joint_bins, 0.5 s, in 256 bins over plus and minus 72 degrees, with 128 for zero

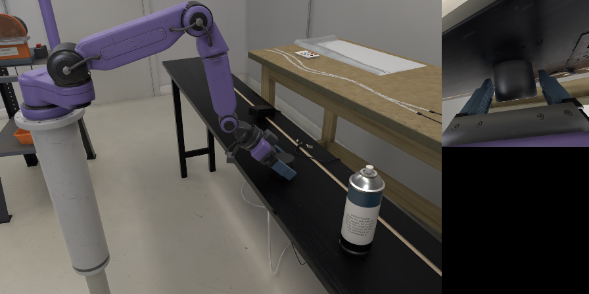R joints 40 -50 70 100 12 -38 -3, 608 -25 25, 73 0 -68, 0 100 0, 84. Camera 376 -902 582, 5 87 -48, 100 -8 -3

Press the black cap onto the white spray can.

128 128 129 127 128 128 128 119
